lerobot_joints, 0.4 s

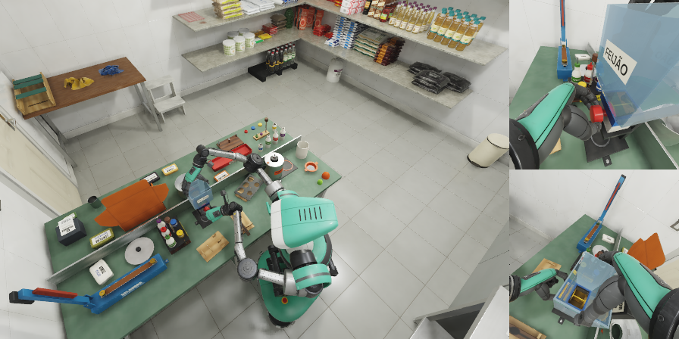R joints 137 66 -91 75 117 -89 -8, 532 -352 1156, -10 20 -98, 88 47 1, 96, tips 19 -19 119, 21 112 119, 4 111 121, -13 111 119, -28 111 97. L joints 104 -18 -86 77 32 -82 140, 509 -308 991, 36 -65 -67, -89 -46 -4, 28, tips 10 -26 124, 24 -69 125, 6 -69 124, -10 -43 56, -22 -42 51. Torso joints 167. Base. Camera 383 436 2216, -14 -62 -77, -98 21 1
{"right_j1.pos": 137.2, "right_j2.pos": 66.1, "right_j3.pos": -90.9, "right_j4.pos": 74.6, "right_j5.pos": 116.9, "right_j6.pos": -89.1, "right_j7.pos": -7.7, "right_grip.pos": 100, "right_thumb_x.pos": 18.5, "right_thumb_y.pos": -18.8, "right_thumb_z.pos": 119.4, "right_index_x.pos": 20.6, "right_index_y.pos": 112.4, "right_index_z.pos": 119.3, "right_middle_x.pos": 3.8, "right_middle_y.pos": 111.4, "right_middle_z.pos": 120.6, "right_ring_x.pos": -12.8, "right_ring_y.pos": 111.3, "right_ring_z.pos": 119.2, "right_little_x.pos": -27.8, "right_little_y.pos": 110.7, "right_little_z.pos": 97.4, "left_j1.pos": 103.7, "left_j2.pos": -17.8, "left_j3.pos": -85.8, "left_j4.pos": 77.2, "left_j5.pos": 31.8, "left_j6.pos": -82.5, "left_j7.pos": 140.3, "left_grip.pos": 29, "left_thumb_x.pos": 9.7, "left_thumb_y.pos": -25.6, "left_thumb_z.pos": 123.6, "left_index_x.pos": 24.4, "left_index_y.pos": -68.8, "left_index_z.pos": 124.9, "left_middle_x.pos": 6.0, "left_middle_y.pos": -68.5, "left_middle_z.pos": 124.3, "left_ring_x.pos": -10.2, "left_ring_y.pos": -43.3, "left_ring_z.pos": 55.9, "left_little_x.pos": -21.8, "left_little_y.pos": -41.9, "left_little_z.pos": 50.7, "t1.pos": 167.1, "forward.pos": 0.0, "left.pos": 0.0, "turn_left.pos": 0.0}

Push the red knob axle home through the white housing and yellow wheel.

{"right_j1.pos": 136.6, "right_j2.pos": 66.4, "right_j3.pos": -90.9, "right_j4.pos": 74.9, "right_j5.pos": 117.3, "right_j6.pos": -88.4, "right_j7.pos": -7.5, "right_grip.pos": 100, "right_thumb_x.pos": 17.5, "right_thumb_y.pos": 20.7, "right_thumb_z.pos": 125.5, "right_index_x.pos": 20.8, "right_index_y.pos": 91.3, "right_index_z.pos": 124.7, "right_middle_x.pos": 4.4, "right_middle_y.pos": 103.4, "right_middle_z.pos": 122.0, "right_ring_x.pos": -12.6, "right_ring_y.pos": 104.2, "right_ring_z.pos": 121.7, "right_little_x.pos": -27.9, "right_little_y.pos": 107.8, "right_little_z.pos": 99.4, "left_j1.pos": 103.5, "left_j2.pos": -17.0, "left_j3.pos": -85.3, "left_j4.pos": 78.1, "left_j5.pos": 32.0, "left_j6.pos": -81.9, "left_j7.pos": 139.8, "left_grip.pos": 14, "left_thumb_x.pos": 20.2, "left_thumb_y.pos": -68.3, "left_thumb_z.pos": 104.0, "left_index_x.pos": 21.3, "left_index_y.pos": -46.2, "left_index_z.pos": 117.2, "left_middle_x.pos": 5.5, "left_middle_y.pos": -48.1, "left_middle_z.pos": 115.5, "left_ring_x.pos": -10.2, "left_ring_y.pos": -43.3, "left_ring_z.pos": 55.9, "left_little_x.pos": -21.8, "left_little_y.pos": -41.9, "left_little_z.pos": 50.7, "t1.pos": 166.5, "forward.pos": 0.1, "left.pos": -0.3, "turn_left.pos": -0.1}
